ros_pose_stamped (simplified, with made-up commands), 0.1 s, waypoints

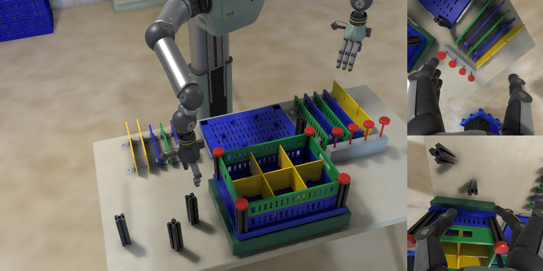R 583 -579 244, 0 1 -100, -99 15 0, 70, tips 0 -45 145, 23 102 129, 0 43 146, -23 102 129. L 577 198 398, 0 2 -100, -34 94 2, 126, tips 0 76 145, 23 -74 147, 0 -74 147, -23 -74 147. Base. Camera 1506 -1102 1314, -64 41 -65, 58 82 -6
right_pose: {position: {x: 0.5828, y: -0.5789, z: 0.2436}, orientation: {x: -0.651, y: 0.759, z: 0.004, w: 0.005}}
right_gripper: {position: 0.0699}
right_thumb: {thumb_x: 0.0000, thumb_y: -0.0451, thumb_z: 0.1447}
right_index: {index_x: 0.0230, index_y: 0.1023, index_z: 0.1291}
right_middle: {middle_x: 0.0000, middle_y: 0.0425, middle_z: 0.1464}
right_ring: {ring_x: -0.0230, ring_y: 0.1023, ring_z: 0.1291}
left_pose: {position: {x: 0.5775, y: 0.1983, z: 0.3981}, orientation: {x: -0.173, y: 0.985, z: 0.009, w: 0.001}}
left_gripper: {position: 0.1261}
left_thumb: {thumb_x: 0.0000, thumb_y: 0.0757, thumb_z: 0.1449}
left_index: {index_x: 0.0230, index_y: -0.0741, index_z: 0.1465}
left_middle: {middle_x: 0.0000, middle_y: -0.0741, middle_z: 0.1465}
left_ring: {ring_x: -0.0230, ring_y: -0.0741, ring_z: 0.1465}
base: {forward: 0.0000, left: 0.0000, turn_left: 0.000}

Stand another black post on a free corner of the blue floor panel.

right_pose: {position: {x: 0.5859, y: -0.5950, z: 0.1704}, orientation: {x: -0.670, y: 0.742, z: -0.001, w: 0.003}}
right_gripper: {position: 0.0706}
right_thumb: {thumb_x: 0.0000, thumb_y: -0.0454, thumb_z: 0.1448}
right_index: {index_x: 0.0230, index_y: 0.1024, index_z: 0.1291}
right_middle: {middle_x: 0.0000, middle_y: 0.0426, middle_z: 0.1464}
right_ring: {ring_x: -0.0230, ring_y: 0.1024, ring_z: 0.1291}
left_pose: {position: {x: 0.5777, y: 0.1986, z: 0.3985}, orientation: {x: -0.173, y: 0.985, z: 0.009, w: 0.001}}
base: {forward: 0.0001, left: -0.0003, turn_left: 0.000}
